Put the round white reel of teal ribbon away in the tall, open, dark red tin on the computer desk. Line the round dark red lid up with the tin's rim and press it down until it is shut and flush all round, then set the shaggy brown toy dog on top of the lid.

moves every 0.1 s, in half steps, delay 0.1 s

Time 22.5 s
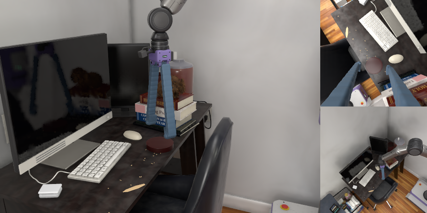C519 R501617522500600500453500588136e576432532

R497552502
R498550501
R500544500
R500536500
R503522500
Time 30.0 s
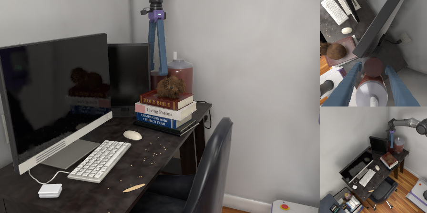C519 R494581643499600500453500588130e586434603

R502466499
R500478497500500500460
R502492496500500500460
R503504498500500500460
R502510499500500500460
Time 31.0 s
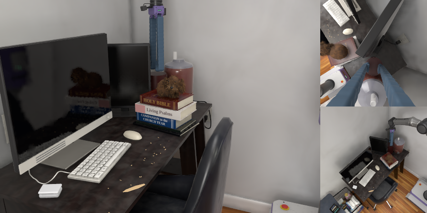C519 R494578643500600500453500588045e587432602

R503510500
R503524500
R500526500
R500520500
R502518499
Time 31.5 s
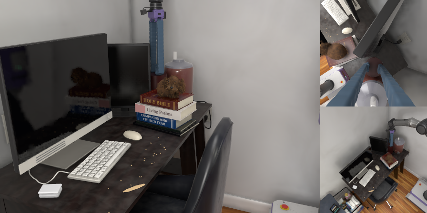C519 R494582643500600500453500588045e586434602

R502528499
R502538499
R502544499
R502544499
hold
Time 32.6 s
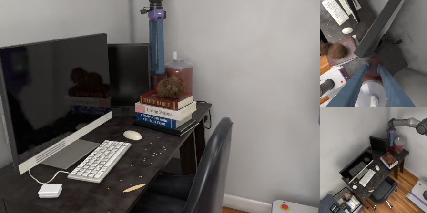C519 R495580642500600500452501588045e587431602

R574454432500468500500
R578472417499460498500
R567478410499456498516
R541486397500442497500
R507494390499426496532
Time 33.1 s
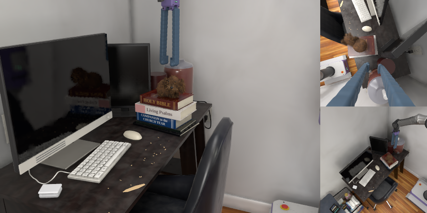C519 R513568624498600501427498568045e601404590

R477506390499422496500
R462512396498426497534
R467512402498442497500
R479512411497460500540
R496512431498478501527
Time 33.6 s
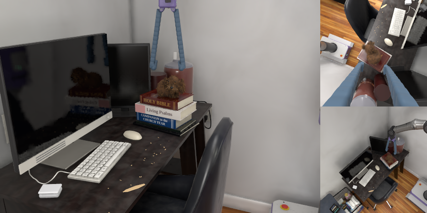C519 R508569595500600501400500509111e596403574

R508508454
R508504477
R502500493
hold
hold
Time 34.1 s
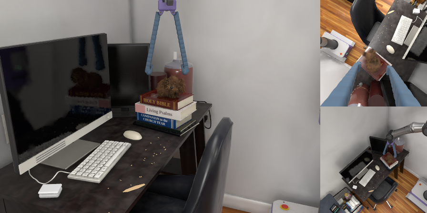C519 R508572583500600501400500499138e595403568

R506514501498502501500
R506534501498504501496
R506546501500506500500
R504548502500504500492
R503540500500502500500
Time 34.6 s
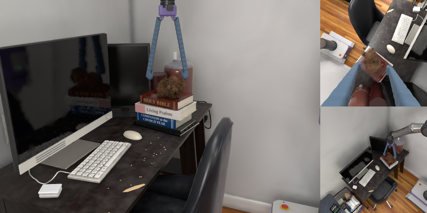C519 R508579584500600500400500502134e593406569

R503530500
R502518499
R502508499501500502460
R502502499501500502460
R502498499500500500468
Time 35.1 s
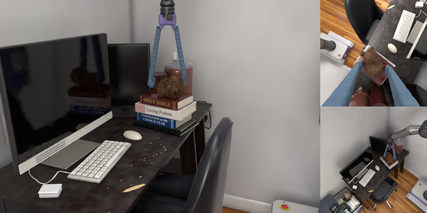C519 R509587584500600500400500502123e590410570

hold
R503492500
R502470503
R506444511
R514430532500506500500
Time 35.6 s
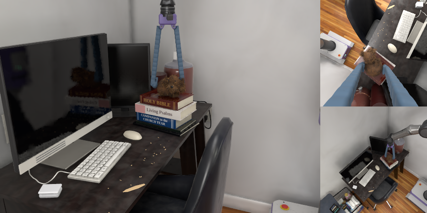C519 R509585584500600500400500502096e591409570

R522430556500514500500
R526440578499520498500
R528452591499522498500
R523460598500522500500
R517462597502520499500
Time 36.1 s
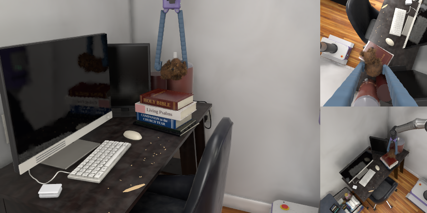C519 R514569601499600499401500516096e600401578

R505466591503512498500
R495474586
R482476583503498500500
R473478580501496502500
R461484569501484502500
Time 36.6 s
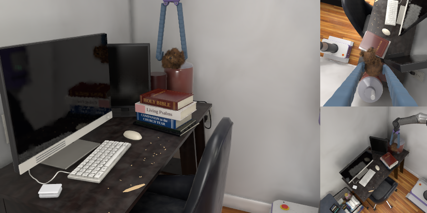C519 R514562624501600499403501525096e602404591

R450494557504470502500
R442500543504458502500
R441504534502450503500
R443512527502448503500
R448520521501452504500
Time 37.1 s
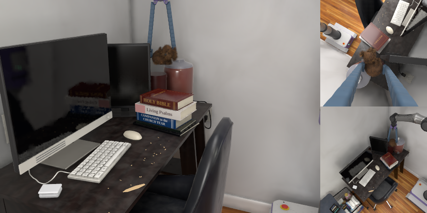C519 R499561641501600499400501494096e592421600

R461528514501456504500
R473534510502464503500
R484532505501478502500
R493528500501492502500
R498526501
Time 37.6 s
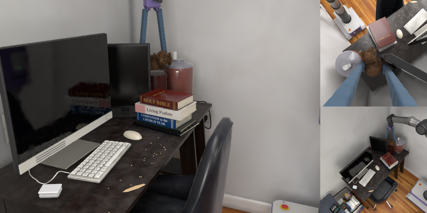C519 R489570645501600500409501458096e585436603

R503522500
R502514499
hold
hold
hold
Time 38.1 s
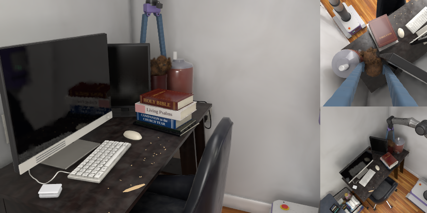C519 R489575645500600500409500458096e584438603

R502500499500500500516
hold
hold
hold
R502482499
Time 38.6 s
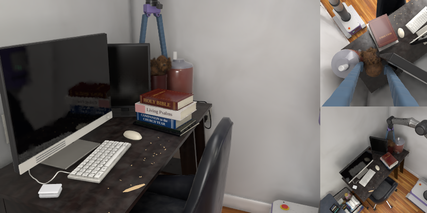C519 R489576645500600500409500458112e584438603

R502462499
R504440499
R504426499
R502416499
R503416498
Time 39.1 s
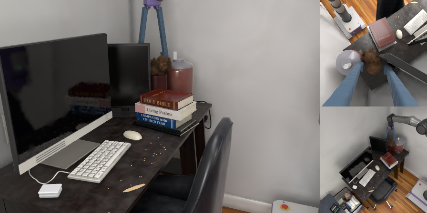C519 R489564645499600500409500458112e586433602

R502414499
R504412499
R504422499
R503440500
R502464499
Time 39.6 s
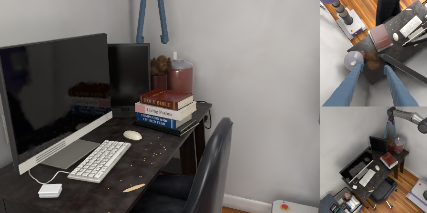C519 R489542645499600500409500458112e589427601

R502484499
hold
hold
hold
hold
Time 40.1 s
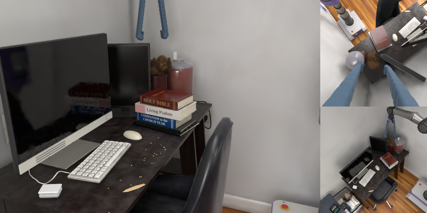C519 R489538645500600500409500458112e588428601

hold
hold
hold
hold
hold
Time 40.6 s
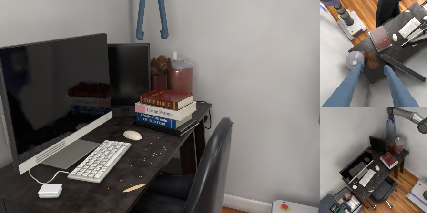C519 R489538645500600500409500458112e588428601

hold
hold
hold
hold
hold
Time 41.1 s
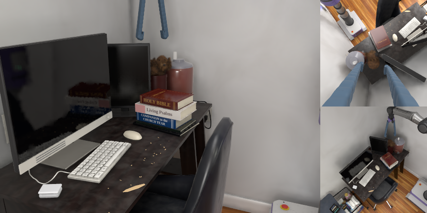C519 R489538645500600500409500458112e588428601

done
